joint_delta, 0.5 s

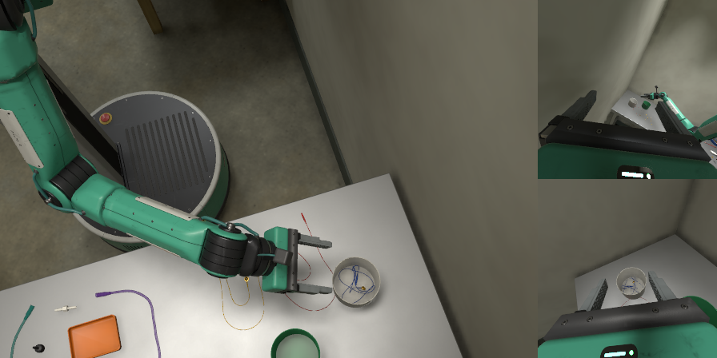R joints -9 18 46 97 -137 53 -29, 460 -685 201, 78 -25 -58, -31 -95 0, 75. L joints 24 20 -8 120 -93 69 -21, 545 89 535, 28 -95 -10, -93 -29 21, 110. Torso joints 851. Camera 399 -894 1246, 1 37 -93, 96 -27 -10

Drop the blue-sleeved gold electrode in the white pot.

done
